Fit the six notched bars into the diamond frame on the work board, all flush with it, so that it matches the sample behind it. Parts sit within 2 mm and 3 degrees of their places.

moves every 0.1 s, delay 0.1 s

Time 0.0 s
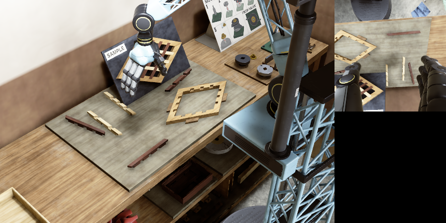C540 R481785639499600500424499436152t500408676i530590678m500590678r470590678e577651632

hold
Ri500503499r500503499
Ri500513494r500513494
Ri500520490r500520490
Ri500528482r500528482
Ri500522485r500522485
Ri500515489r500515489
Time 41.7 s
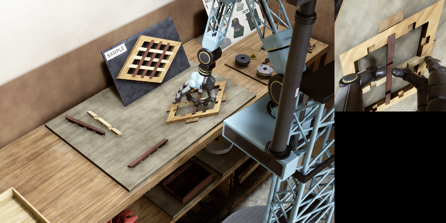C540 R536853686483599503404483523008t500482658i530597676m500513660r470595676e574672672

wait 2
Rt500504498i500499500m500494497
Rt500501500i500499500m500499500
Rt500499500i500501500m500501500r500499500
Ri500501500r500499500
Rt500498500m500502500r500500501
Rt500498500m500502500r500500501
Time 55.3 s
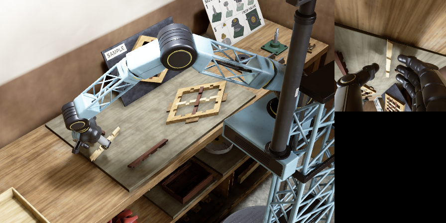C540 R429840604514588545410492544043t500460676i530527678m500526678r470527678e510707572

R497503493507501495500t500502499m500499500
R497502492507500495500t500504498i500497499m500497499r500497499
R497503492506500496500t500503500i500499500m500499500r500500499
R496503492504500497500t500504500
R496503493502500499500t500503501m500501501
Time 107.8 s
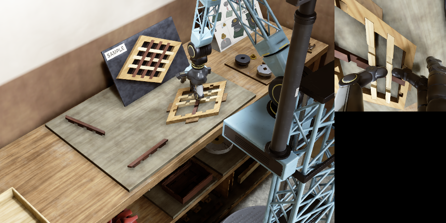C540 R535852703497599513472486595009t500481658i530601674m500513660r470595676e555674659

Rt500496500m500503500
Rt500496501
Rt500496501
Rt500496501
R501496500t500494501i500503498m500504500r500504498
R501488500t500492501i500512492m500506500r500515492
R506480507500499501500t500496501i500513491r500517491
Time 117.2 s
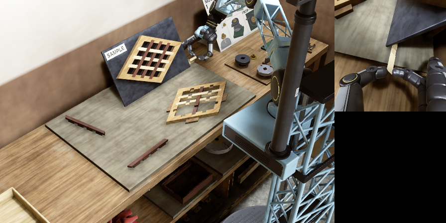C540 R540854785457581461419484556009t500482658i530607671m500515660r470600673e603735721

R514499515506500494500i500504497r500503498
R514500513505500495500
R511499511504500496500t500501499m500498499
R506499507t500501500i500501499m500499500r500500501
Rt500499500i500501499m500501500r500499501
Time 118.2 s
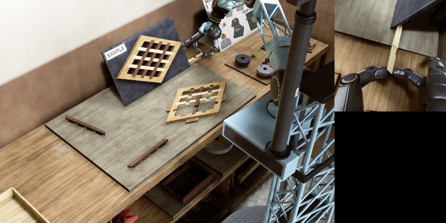C540 R548854793465589469417486554013t500481658i530609670m500517660r470605671e602733720

Ri500510492r500513491
Ri500509492r500509493
Rr500506496
Ri500504496r500502498
Ri500503497r500503497
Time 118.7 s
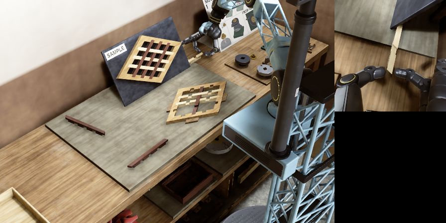C540 R548854794465589469417486554020t500478658i530620661m500520660r470622660e602733720

Ri500503497
hold
R500498500i500503497
R500492499i500506494
R499486498501500499500i500507494
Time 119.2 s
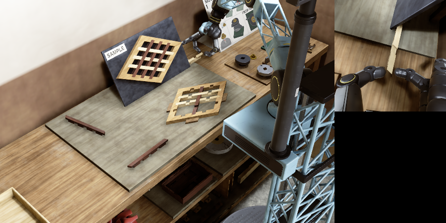C540 R548854794465589469417486554020t500477658i530618663m500521660r470625657e602733720

R496481495505504497500
R492481491510508495500i500503497e496449481
R489483486515512492500i500503497e492438474
R486487483518514490500e480438468
R483491481517514490500i500503497
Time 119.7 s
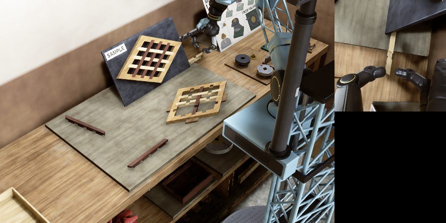C540 R545846790470595488424484562020t500477658i530620661m500521660r470625657e601714713

R482493480514511491500i500505496
R484495482509507494500
R487496486
R493498492
hold
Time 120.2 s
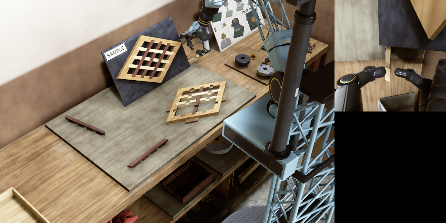C540 R537843782479597508431480570020t500477658i530623659m500521660r470625657e587696700

R499500500500500499500
hold
hold
hold
hold
hold
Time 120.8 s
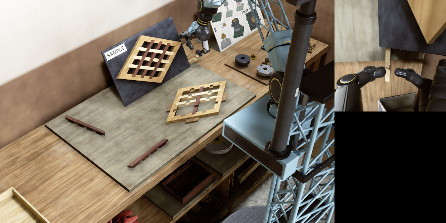C540 R537843781480598508431480570020t500477658i530623658m500521660r470625657e586695699

hold
R501500500
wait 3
R495505496
R491511493
R491520493
R495524496500500501500
R499521498
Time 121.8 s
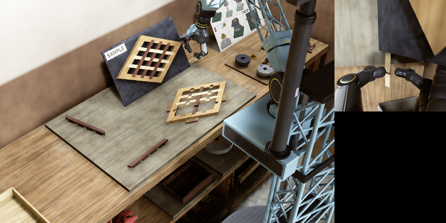C540 R534847779480598508431480569020t500477658i530623658m500521660r470625657e584697700

R500512499
R499504499
hold
Rt500502500i500501499m500498500
Rt500505500m500495500
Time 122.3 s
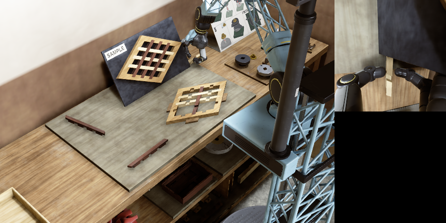C540 R534853779479597508431480570020t500477658i530623658m500521660r470625657e584701702

hold
Rt500504500i500502498m500495500
Rt500503500m500495500
Rt500503500m500495500
Rt500503500m500495500
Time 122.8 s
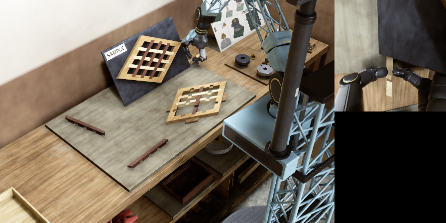C540 R534853779479597508431480570009t500482658i530622659m500515660r470625657e584701702

Rt500500499i500502498m500497498r500499501
Rt500503497i500499500m500494496r500494505
Rt500505496i500495504m500491494r500493506
Ri500493506r500492506
Rt500507496i500494505m500490495r500492506
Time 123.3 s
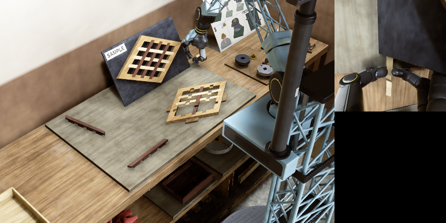C540 R534853779479597508431480570008t500482658i530617663m500513660r470621660e584701702

Rt500505498i500495503m500494498r500492506
Rt500504499i500495503m500496499r500492505
Rt500497502i500514489m500502504r500511491
Rt500498502i500515488m500504504r500513490
Rt500497502m500505503r500513490
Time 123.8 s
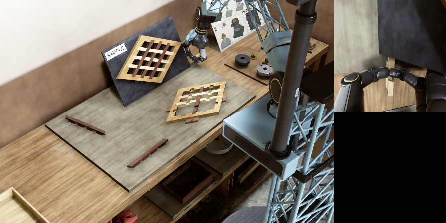C540 R534853779479597508431480570000t500486656i530607671m500506657r470612667e584701702

Rt500498501m500507502
Rt500497500i500505496m500509501
hold
Ri500504497m500507501
Ri500505496
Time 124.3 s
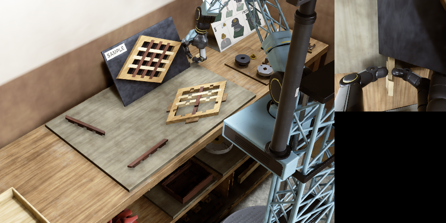C540 R534853779479597508431480570009t500482658i530619662m500515659r470624657e584701702

Ri500504496m500503501
R501498501t500498500m500503500
R502488502t500496500i500503497m500503500
R504477504m500502500
R505473505i500503497
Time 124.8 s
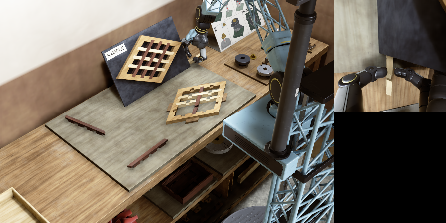C540 R534852779479597508431480570016t500480657i530621661m500520660r470624657e584700702

R505478505i500503497
R503488503
R502495501i500503497
hold
Ri500503497
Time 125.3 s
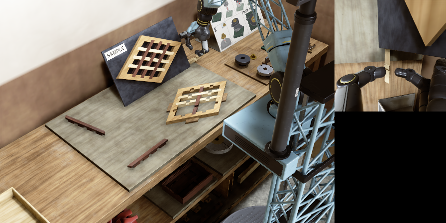C540 R536842781479597508431480569020t500478657i530619662m500521660r470624657e586695699

R499501500i500503497
R497507498i500503497
R495514496i500507494
R495522495500500499500
R496525496i500507494
R497520498
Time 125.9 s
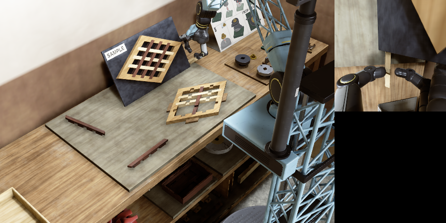C540 R535848780480598508431480570020t500478657i530622660m500521660r470624657e584698700

R499512500
hold
R500501499
hold
Rt500503501m500496500
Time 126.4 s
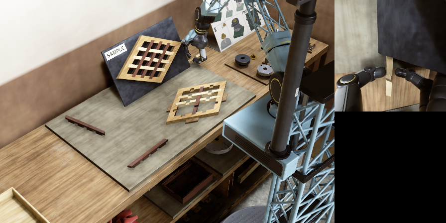C540 R534854779480598508431480570020t500478657i530625657m500521660r470624657e583702702

Rt500505501m500495500
Rm500495500
Rt500504500m500495500
Rt500504500m500495500
Rm500495500
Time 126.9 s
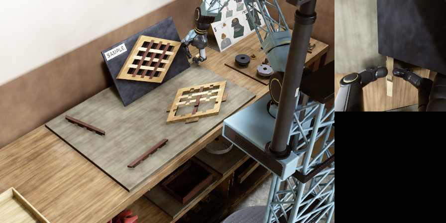C540 R534854779480598508431480570009t500482658i530625657m500515660r470624657e583702702

Rt500500499m500498499
Rt500502497i500498502m500495496r500497503
Rt500504496i500494505m500491494r500493506
Rt500505496i500490508m500490494r500493506
Rt500506497r500492506
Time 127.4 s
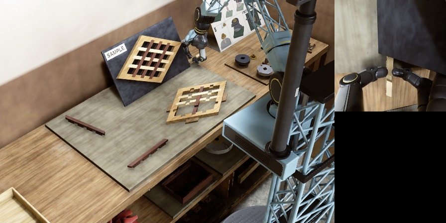C540 R534854779480598508431480570008t500482658i530621660m500514660r470621660e583702702

Ri500492506r500492506
Ri500492505r500492506
Ri500492505r500492505
Ri500492505r500492505
R503498502500503500500i500492505r500492505
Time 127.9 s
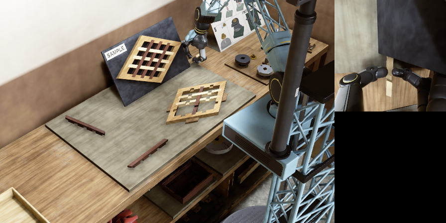C540 R534854779480598508431480570008t500482658i530608669m500514660r470609669e583702702

R508495506500508500500i500492505r500492505
R513494510500515500500i500492504r500492504
R516496512500522500500
R517497513500527500500
R517495514500528500500i500497501r500496502
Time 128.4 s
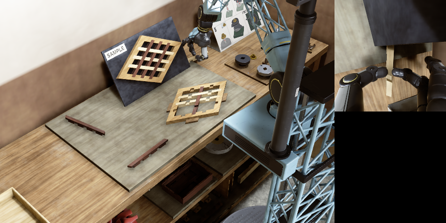C540 R540852784482598512450481585008t500482658i530597675m500514660r470598675e581700701

R516491513500527500500
R516488512501527500500
R516484509501524499500
R518478504500519499500
R522471495500511499500
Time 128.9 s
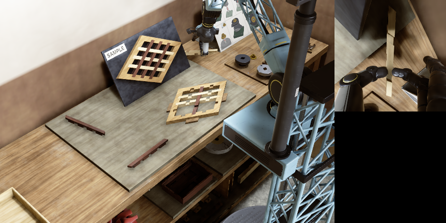C540 R548846790490598519494480598008t500482658i530595676m500514660r470595677e574698696

R526465484500505500500
R531465474
R536469468
R533482460
R522499450
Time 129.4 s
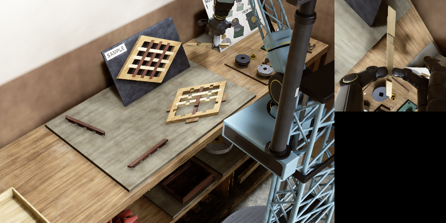C540 R564830779491598520501480598008t500482658i530595676m500514660r470594677e581682686

R505511441
R491514437
R484512436499498499500
R481512436499495499500
R479512436499493500500
